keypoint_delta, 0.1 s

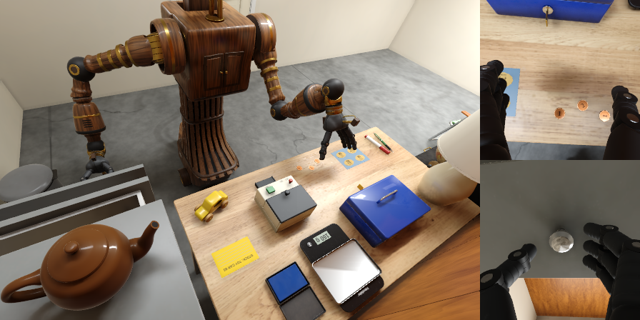R -503 848 558, 41 0 -91, 91 0 41, 58, tips 0 -39 145, 23 37 147, 0 37 147, -23 37 146. L 446 607 621, 27 82 -50, -88 0 -47, 126, tips 0 76 145, 23 -74 147, 0 -74 147, -23 -74 147. Camera 916, 8 75 66, 99 -11 0

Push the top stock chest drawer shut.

R494501510497499499505499503t500500500i500500499m500500500r500499500 L500500500
